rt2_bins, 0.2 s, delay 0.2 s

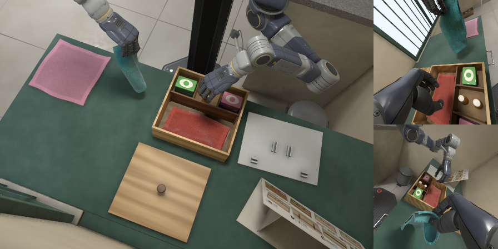R 384 -179 301, 0 0 -100, 12 99 0, 2, tips 17 38 124, 22 55 127, 4 56 125, -13 48 122, -27 49 110. L 390 122 210, -1 0 -100, -62 78 0, 31, tips 15 -24 124, 21 -70 125, 4 -70 125, -12 -70 122, -27 -73 110. Base. Camera 896 139 1130, -36 -6 -93, -32 94 7

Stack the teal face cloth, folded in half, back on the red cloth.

0 128 132 125 128 128 117 255 128 128 128 128 128 128 128 128 128 128 128 128 128 128 128 128 128 128 128 128 128 170 128 128 128 128 128 128 128 128 128 128 128 128 128 128 128 128 128 128
